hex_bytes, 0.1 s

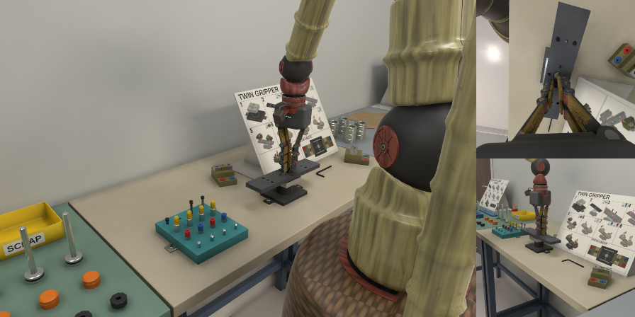R 152 412 957, 0 100 0, -85 0 53, 8. Camera 504, 0 38 93, 100 -1 0

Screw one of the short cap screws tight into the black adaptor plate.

7FF8098017FB803AD8FFF
